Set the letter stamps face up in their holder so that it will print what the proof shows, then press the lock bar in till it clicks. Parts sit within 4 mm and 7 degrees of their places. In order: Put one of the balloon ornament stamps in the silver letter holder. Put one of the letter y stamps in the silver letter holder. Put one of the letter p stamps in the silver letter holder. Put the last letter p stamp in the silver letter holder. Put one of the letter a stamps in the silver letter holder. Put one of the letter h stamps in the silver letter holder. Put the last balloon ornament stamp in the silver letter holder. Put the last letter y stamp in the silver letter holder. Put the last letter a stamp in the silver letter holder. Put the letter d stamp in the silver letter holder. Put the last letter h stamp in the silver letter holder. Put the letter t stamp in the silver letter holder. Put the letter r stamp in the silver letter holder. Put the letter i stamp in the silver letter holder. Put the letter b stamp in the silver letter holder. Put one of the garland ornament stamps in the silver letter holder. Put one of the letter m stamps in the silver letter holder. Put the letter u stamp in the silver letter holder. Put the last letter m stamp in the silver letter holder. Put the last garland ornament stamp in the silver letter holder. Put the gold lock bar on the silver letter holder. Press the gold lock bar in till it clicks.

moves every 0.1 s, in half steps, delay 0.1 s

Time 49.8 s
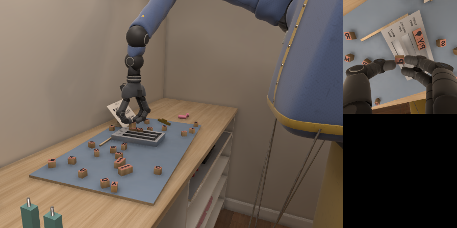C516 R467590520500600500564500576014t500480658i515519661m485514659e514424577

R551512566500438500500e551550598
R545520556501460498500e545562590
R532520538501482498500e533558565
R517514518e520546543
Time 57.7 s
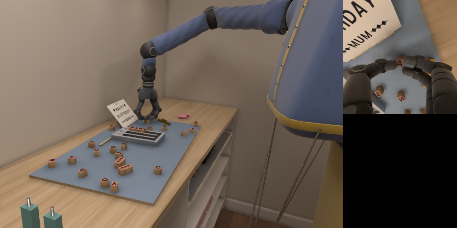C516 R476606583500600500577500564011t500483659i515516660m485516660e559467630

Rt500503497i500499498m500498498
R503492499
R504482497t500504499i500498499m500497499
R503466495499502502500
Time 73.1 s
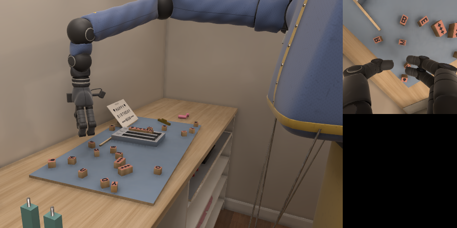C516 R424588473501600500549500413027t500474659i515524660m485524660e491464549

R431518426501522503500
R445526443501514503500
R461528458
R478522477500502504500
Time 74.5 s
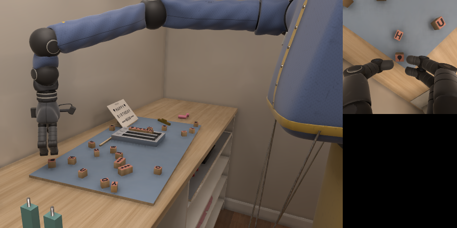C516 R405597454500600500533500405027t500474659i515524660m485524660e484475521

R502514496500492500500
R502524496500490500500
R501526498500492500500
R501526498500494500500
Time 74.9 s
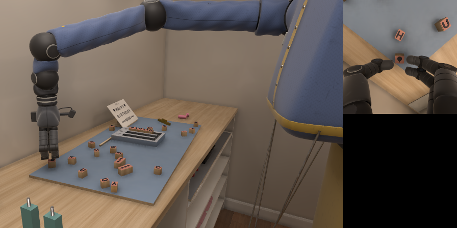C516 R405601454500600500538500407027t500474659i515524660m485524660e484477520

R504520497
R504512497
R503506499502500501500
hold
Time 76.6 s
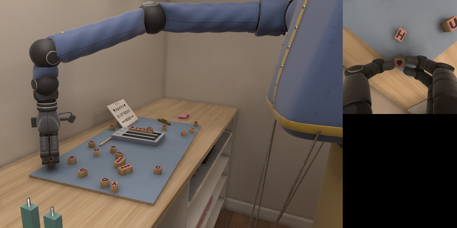C516 R405604454500600500540500408020t500478658i515519660m485519660e484480519

R528444520500496500500e501460539
R551444544500490500500
R575454563500482500500
R590470578499474497500
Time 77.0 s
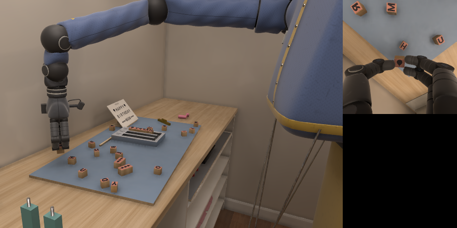C516 R413594461499600500545501410019t500478659i515519660m485519660e486471531

R594476583499470497500e535464612
R596484584499468497500
R597486582501468498500
R596490579501468498500
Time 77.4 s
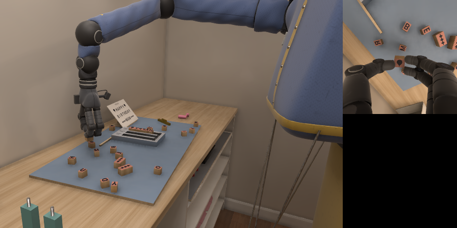C516 R433589480499600500564501423019t500478659i515519660m485519660e494462557

R598494583500468496500
R598496585500468496500e554482593
R596498584501468498500e557480588
R597502582501468498500e561488585
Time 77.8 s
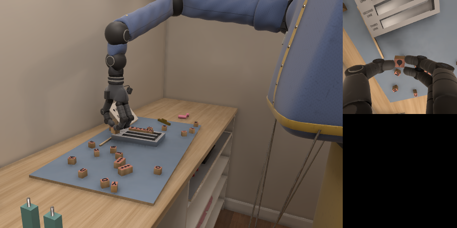C516 R454588498499600500580501440019t500478659i515519660m485519660e505457579

R598504583501468498500e567494586
R596506584501468498500e571498584
R593510580501470498500e573502580
R585514573501476498500e571510575
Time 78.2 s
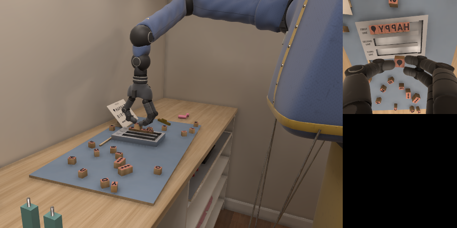C516 R475590517499600500592501462019t500478659i515519660m485519660e520454599

R573514562501484498500e562510561
R557518547501492498500
R538518530
R521514516
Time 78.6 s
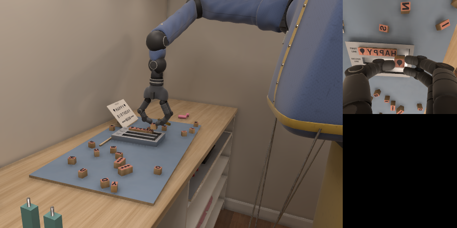C516 R490594529499600500596501472019t500478659i515519660m485519660e534456612

R509508505501500498500
R503502499
hold
hold
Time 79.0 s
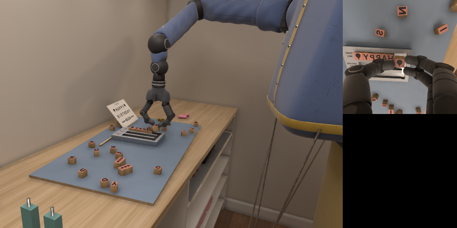C516 R491596531500600500596500472019t500478659i515519660m485519660e536458614

hold
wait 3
R501500498
R501504498500498500500
R501508498
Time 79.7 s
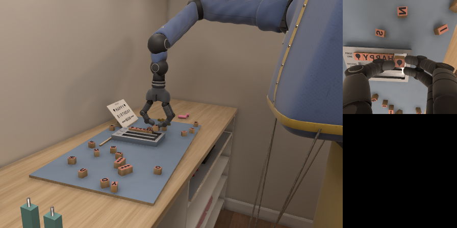C516 R491596531500600500596500472019t500478659i515519660m485519660e536458614

R501510498
R501512498
R502512496
R502512496
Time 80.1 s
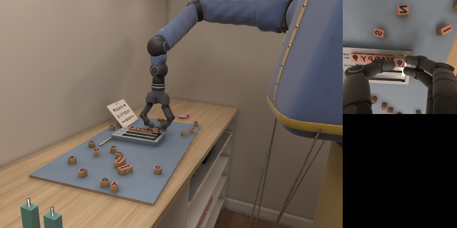C516 R491599531500600500596500472019t500478659i515519660m485519660e536460614

R501510498
R499508497
R498506499
R498502499
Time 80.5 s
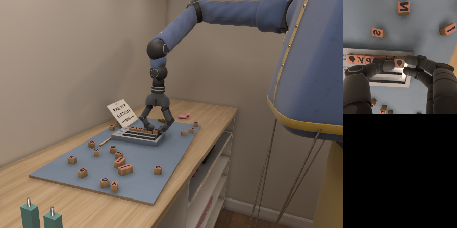C516 R491602531500600500596500472019t500478659i515519660m485519660e535462614

hold
hold
Rt500503499i500498500
Rt500501500i500499500m500499500
Rt500499500i500501500m500501500
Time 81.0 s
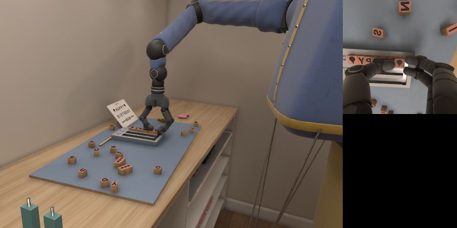C516 R490602531500600500596500472019t500478659i515519660m485519660e535462614

Rt500497500i500503500m500502500
R501498498t500496500i500504500m500504500
hold
hold
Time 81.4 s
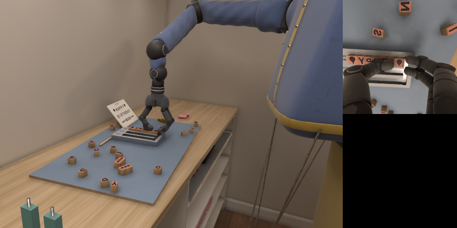C516 R490602532500600500596500472025t500475659i515522660m485522660e535462614

hold
R502496496t500499500
R502486496
R500476496e503484499
R496462478500502500500t500501500
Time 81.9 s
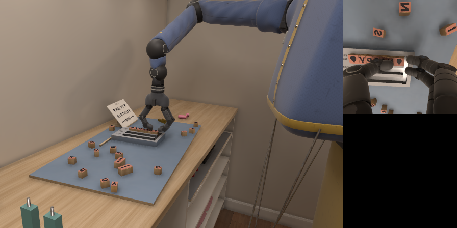C516 R490600531500600500596500472027t500473659i515523660m485523660e535462614

R492452455500506500500
R484452425501518498500
R479462400501528498500e434486437
R473474385500536500500e425492423
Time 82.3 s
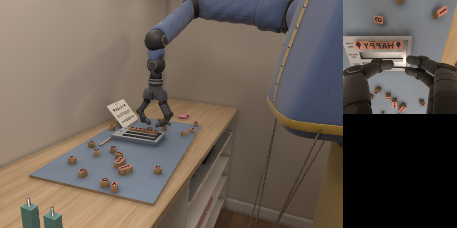C516 R488591520500600500593500463027t500474659i515523660m485523660e529456608

R474478379500542500500e425500416
R476484380500544500500e428510414
R475488378500544500500e431514413
R476492380500544500500e436514408
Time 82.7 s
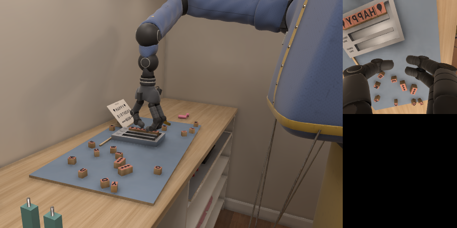C516 R481588494500600500577500436026t500474659i515523660m485523660e512455589

R474494379500544500500e439518403
R474496379500542500500e444524402
R474500377497544501500e450524400
R475504382499544502500
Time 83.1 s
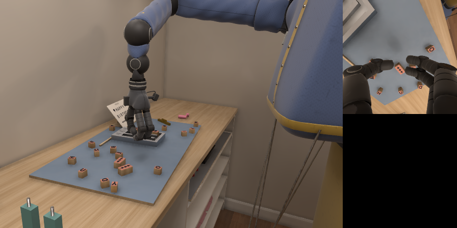C516 R475587468500600501552500414026t500474659i515523660m485523660e498459566

R474504379499544502500
R476510380500542500500e463506387
R475512382500542500500e469492381
R477516392499532502500e477510399
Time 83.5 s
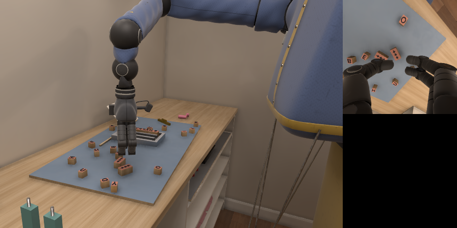C516 R469589442501600501521501402026t500474659i515523660m485523660e489462542

R481522405499522502500
R486526433499512502500
R492526457499506502500
R497518480
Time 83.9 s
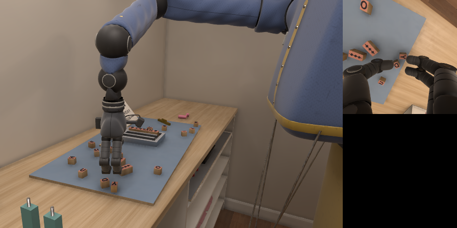C516 R465595424501600501505501400026t500474659i515523660m485523660e485466522

R499510493
hold
R503500499
hold
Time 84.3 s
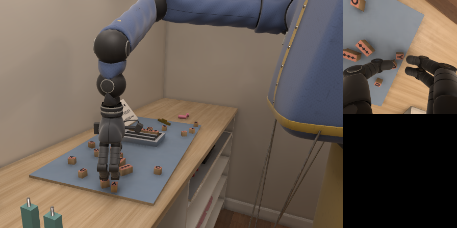C516 R465597422500600500505500400026t500474659i515523660m485523660e484469519

hold
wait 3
R501506498t500502499i500498499m500499499
R501516498t500503499i500497499m500497499
R500524496t500501500i500499500m500499500
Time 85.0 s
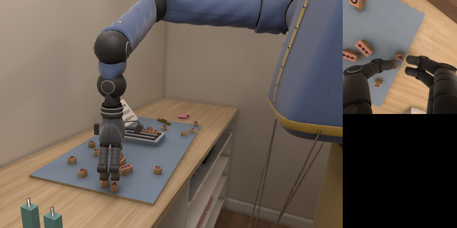C516 R465598422500600500505500400025t500475658i515523660m485523660e484469519

R500528496
R499526497
R501520498e497510496
R502512496
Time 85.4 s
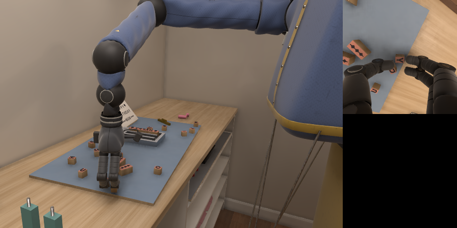C516 R464604422500600500505500400023t500476658i515522660m485522660e484474518

R502506496
R503502499
hold
hold
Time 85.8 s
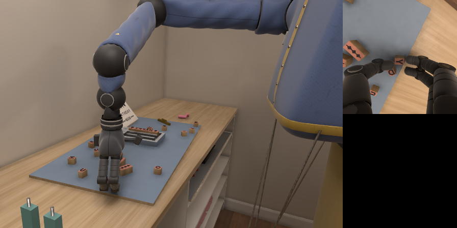C516 R465606422500600500505500400023t500476658i515522660m485522660e484474517

R501498498
Rt500504500i500496500m500496500
Ri500495500m500495500
Rt500504500
Rt500499500i500499500m500499500
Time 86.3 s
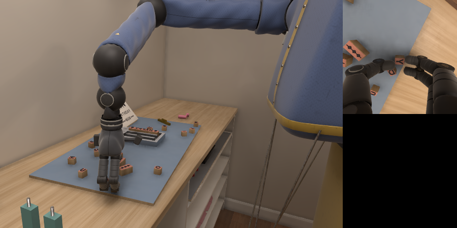C516 R464606422500600500505500400018t500479659i515519660m485519660e484474518

Rt500501499i500499499m500499499
Rt500503498i500497498m500499499
R501496498m500498499
R501488498i500496499
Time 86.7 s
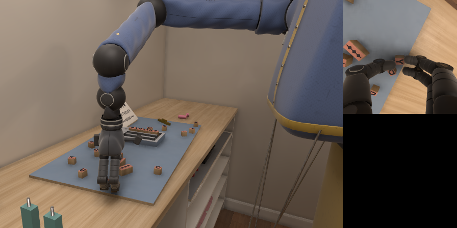C516 R464606422500600500505500400016t500479658i515518660m485517659e484474518

R502476501500498500500t500503499m500498500
R503458511500496500500
R501444528500490500500t500504499i500495498
R499446561500468500500m500499500
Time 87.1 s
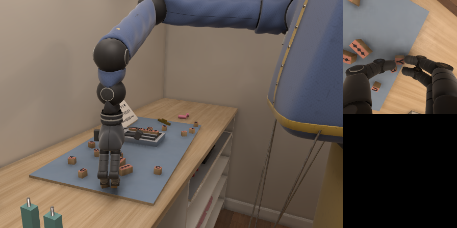C516 R464601423500600500507500400015t500480658i515519661m485515659e484471520

R499456590500442500500e516440579
R498468601500426500500e521440584
R498476601500418500500e523446579
R499484599500416500500e525450571
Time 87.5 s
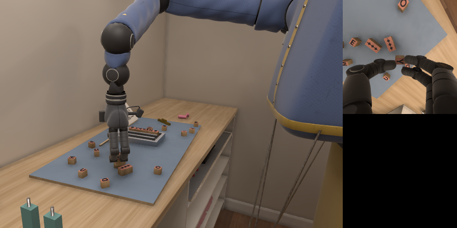C516 R464591440499600500544500410014t500480659i515519661m485514659e487458535

R497486598502414501500
R497488598502414501500
R498492601503412499500
R497494598501416498500e532460558
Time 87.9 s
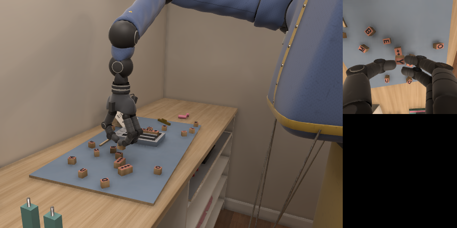C516 R463589463499600500589501455014t500480659i515519661m485514659e494447551

R496494596500418500500
R498496592502418501500
R499500595502418501500e532470549
R497500594500420500500e533470548
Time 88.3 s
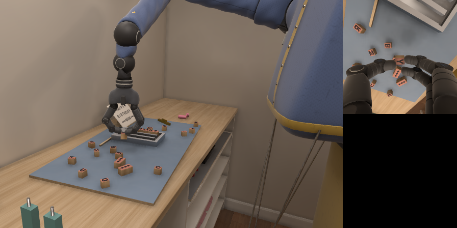C516 R462588485500600500598500518014t500480659i515519661m485514659e501438564

R497502594500420500500e533472545
R499502595502418501500
R499506595502418501500
R497508594502426501500e535506557
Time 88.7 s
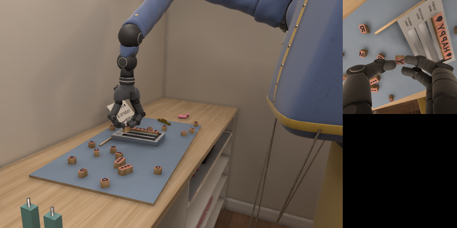C516 R461589506500600500570500571014t500480659i515519661m485514659e509431574

R498512592502442501500e541544584
R499518581500460500500e538564584
R500522559500480500500e528564565
R499516531502494501500e517550541
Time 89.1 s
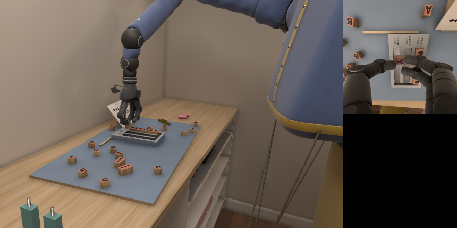C516 R461593526500600499531501595014t500480659i515519661m485514659e518437590

R500508509e506540522
R501502498e501524510
R502500496
hold
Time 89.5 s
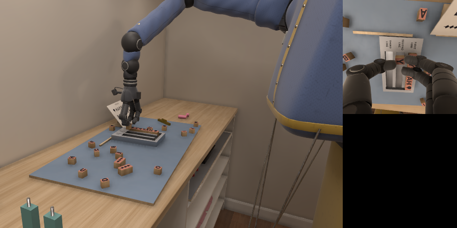C516 R460596531500600500529500596014t500480659i515519661m485514659e520445596

hold
hold
hold
hold
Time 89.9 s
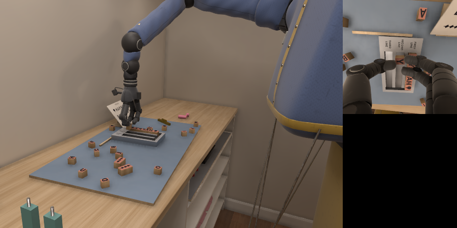C516 R460596531500600500529500596014t500480659i515519661m485514659e520445596

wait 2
R501500498500502500500e502518508
R501502498500506500500e504528514
R500506500500506500500e502536513
R500510500500504500500e501530510
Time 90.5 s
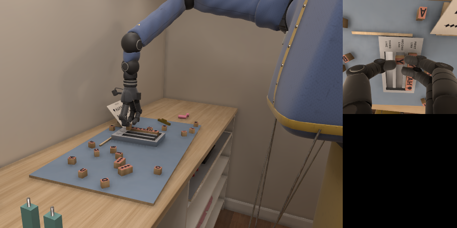C516 R461596531500600500531500595014t500480659i515519661m485514659e521448597

R501514498e501524507
R500512496e498522504
R502510496e497516501
R501510498
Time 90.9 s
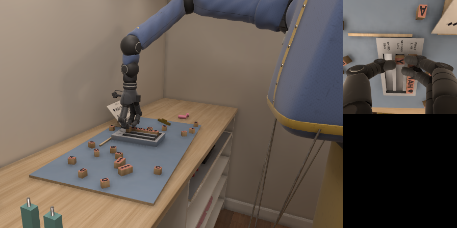C516 R460599531500600500532500595014t500480659i515519661m485514659e521453599

R499508497
R498506499
R498502499
hold
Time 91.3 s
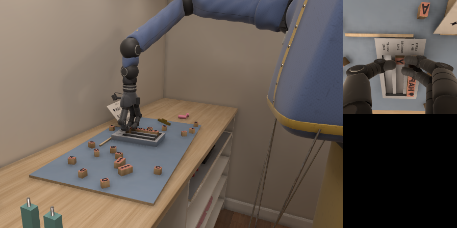C516 R460602531500600500532500595014t500480659i515519661m485514659e520454598

hold
hold
Rt500501500i500497499
Rt500499500i500499500
Rt500498500i500502500m500502500
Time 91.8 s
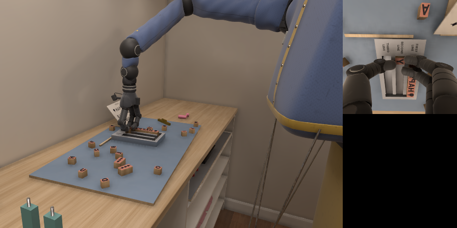C516 R460602531500600500532500595014t500480659i515519661m485514659e520454598

Rt500497500i500504500m500503500
Rt500497500i500505500m500507501
Ri500503500
Ri500502500
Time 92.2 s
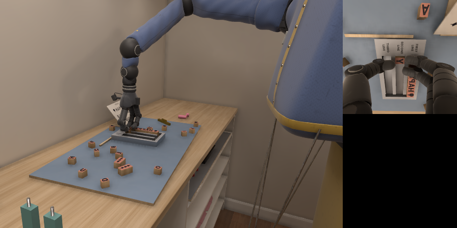C516 R460602531500600500532500595020t500477659i515521661m485517659e520454598

R501498498
R501492498
R501480498i500501500
R497466501500512500500
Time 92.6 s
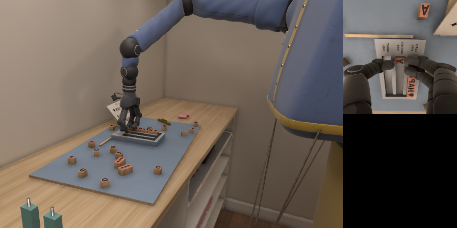C516 R460602531500600500532500595023t500476659i515523660m485521660e520454598

R490454506500530500500i500500499m500501500
R479454514500550500500i500499500
R466464525500570500500e507502508
R458474532501586498500e503510506
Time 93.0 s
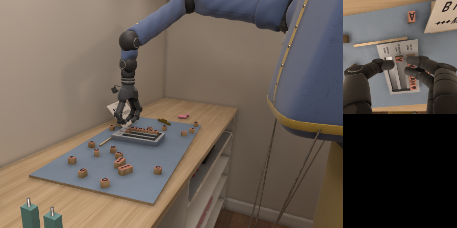C516 R457593533500600500552500585024t500476659i515523660m485522660e522451600

R453482536501592498500e500522504
R451492535500590500500e496532503
R451498535500590500500e495534502
R454504534500586500500e492534498
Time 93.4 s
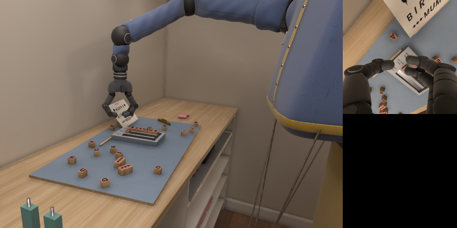C516 R446590541500600499594500534024t500476659i515522660m485522660e523455602

R460512528502578501500
R466518525502562501500
R474526518502542501500
R482524513502524501500
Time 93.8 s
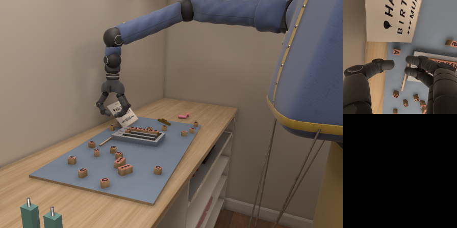C516 R437593548500600500597499477024t500476659i515522660m485522660e521462601

R494516503
R500504500
hold
hold
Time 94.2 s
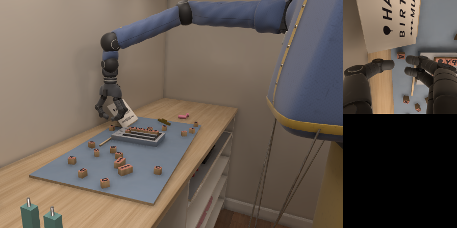C516 R434597550500600500594500467024t500476659i515522660m485522660e520465600

R502498496
hold
hold
hold
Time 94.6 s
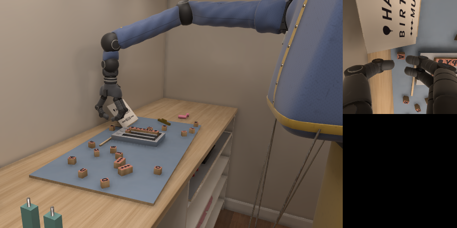C516 R435597550500600500594500467024t500476659i515522660m485522660e520466600

hold
R504504497
R505514496
R507522495
R507526495
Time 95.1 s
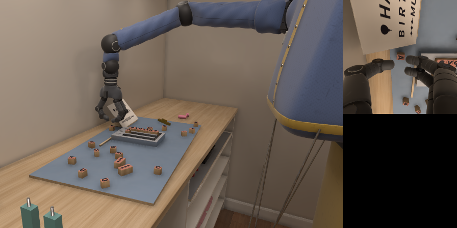C516 R435600550500600500594500467024t500476659i515522660m485522660e520467600

R505526496
R503520499
R503512499
R502504496
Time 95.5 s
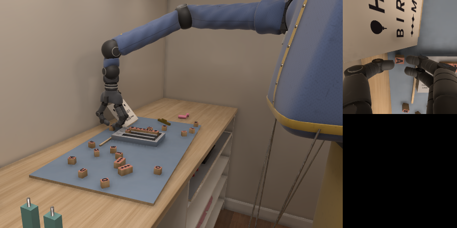C516 R436605550500600500594500467024t500476659i515522660m485522660e519470600

R502500496
R501498498
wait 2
Rt500505500i500495500m500496500
Rm500495500
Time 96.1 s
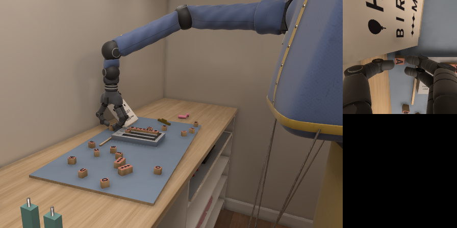C516 R436606550500600500594500467024t500476659i515522660m485522660e519471600

Rt500505500i500495500m500495500
Rt500500499i500499499m500500499
Rt500501498i500498498m500500499
hold
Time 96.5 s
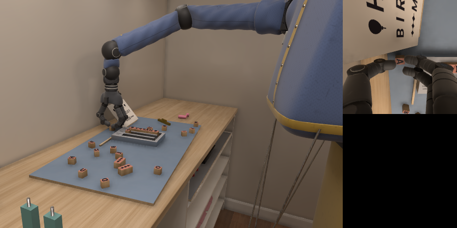C516 R436606550500600500594500467016t500480659i515519661m485518660e519471600

R502496496t500504499i500497499m500498500
R502486496t500504499
R502474496500498500500
R505454496500490500500i500495498m500498499e504470502
